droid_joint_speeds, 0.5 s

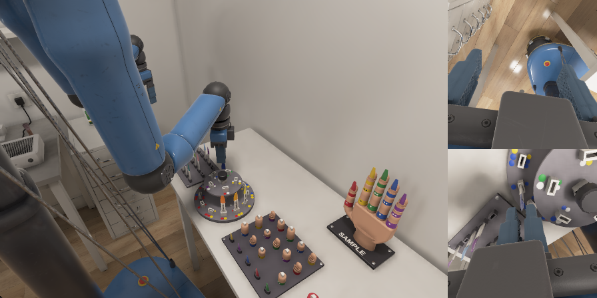R joints -22 0 100 0 -100 70, 413 -83 113, 0 0 -100, -74 -67 0, 10. L joints 30 11 98 0 -109 -25, 444 425 173, 0 0 -100, 9 -100 0, 94. Torso joints 814. Base. Camera -40 -596 634, 55 60 -58, 71 -70 -5

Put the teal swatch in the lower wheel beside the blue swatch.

[-0.49, -0.11, 0.12, -0.01, -0.01, 1.96, 0.81, 0.00, 0.00, 0.00, 0.00, 0.00, 0.00, 0.00, 0.000, 0.000, 0.000, 0.000]
